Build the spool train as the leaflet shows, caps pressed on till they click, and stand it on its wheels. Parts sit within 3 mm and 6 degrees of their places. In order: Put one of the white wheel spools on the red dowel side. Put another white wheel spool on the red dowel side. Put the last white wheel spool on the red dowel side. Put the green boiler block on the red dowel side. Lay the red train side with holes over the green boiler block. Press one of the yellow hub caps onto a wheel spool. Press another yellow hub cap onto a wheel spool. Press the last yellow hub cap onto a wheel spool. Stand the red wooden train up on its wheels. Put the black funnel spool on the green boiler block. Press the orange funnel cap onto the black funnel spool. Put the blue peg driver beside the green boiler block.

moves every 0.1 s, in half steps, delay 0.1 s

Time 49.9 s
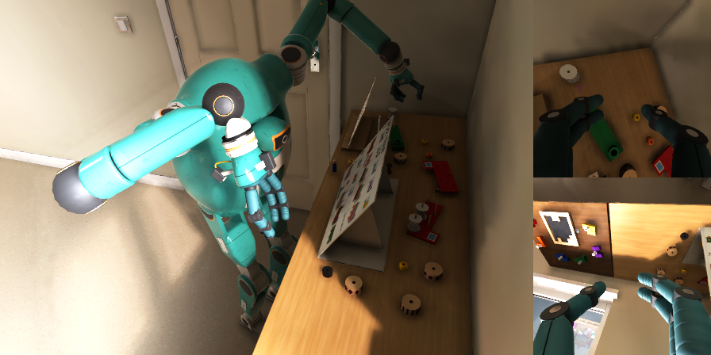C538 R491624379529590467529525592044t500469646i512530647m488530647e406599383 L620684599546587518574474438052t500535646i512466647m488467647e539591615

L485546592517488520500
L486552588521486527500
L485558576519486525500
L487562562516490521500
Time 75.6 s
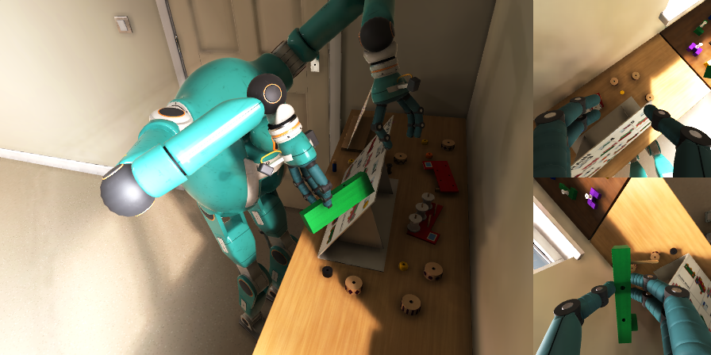C538 R514626395538588473459542581016t500484645i512517646m488517647e429600380 L565624440522590462414500449060t500539645i512462647m488462647e564563536

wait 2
L500500500
hold
L498502501
hold
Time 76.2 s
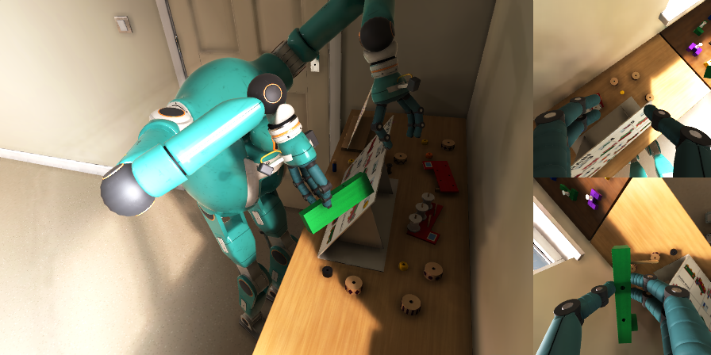C538 R514626395538588473459542581016t500484645i512517646m488517647e429600380 L565624440522590462414499449060t500539645i512462647m488462647e564563536

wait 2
B500500501
B500499507
Rt500526487i500479491 B499498516
B499497526
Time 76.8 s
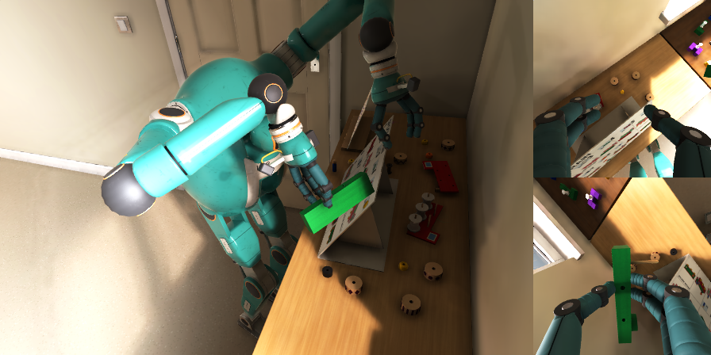C538 R515626395538588473458542580016t500484645i512517646m488517647e430600380 L566624441522590462414499449060t500539645i512462647m488462647e564563536

B498496535
B498495543
B498494549
B498493556
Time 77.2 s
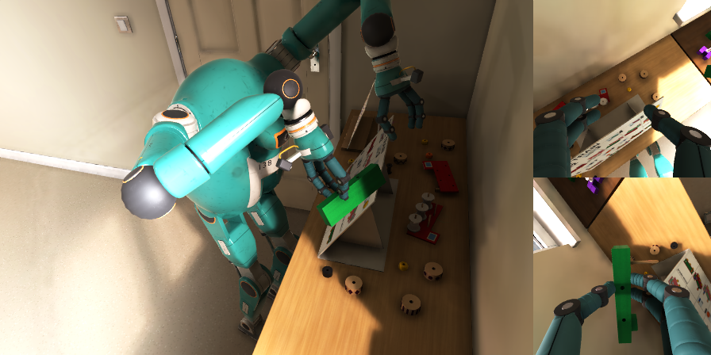C538 R525626400540589477451542576016t500484645i512517646m488516647e441600377 L570624451526590464420499440060t500539645i512462647m488462647e559563546

B497492562
B497491568
R498498501499500498500 B497491573
B497491577
